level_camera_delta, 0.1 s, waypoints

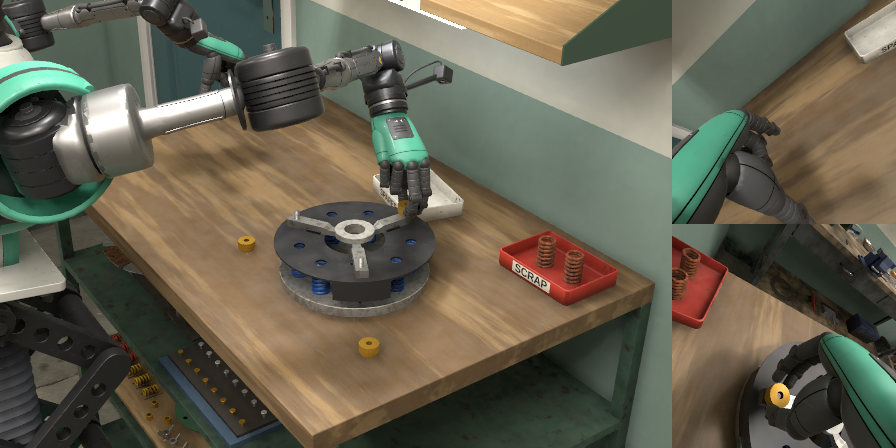R 111 697 1326, 0 100 -2, 31 -2 -95, 25, tips 15 25 125, 24 64 125, 6 65 125, -10 43 56, -22 42 51. L -193 650 1625, 1 100 0, -83 0 -55, 72, tips 16 13 123, 15 -106 124, 6 -43 74, -10 -40 66, -22 -39 59. Base. Camera 796, 0 48 87, 100 0 0

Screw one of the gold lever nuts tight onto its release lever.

R499501499500416502512t499495500i500508501m500507500r500499505l501498503 L500499500499500500499t500500500i500500500m500500500r500500499l500500499 B500500500
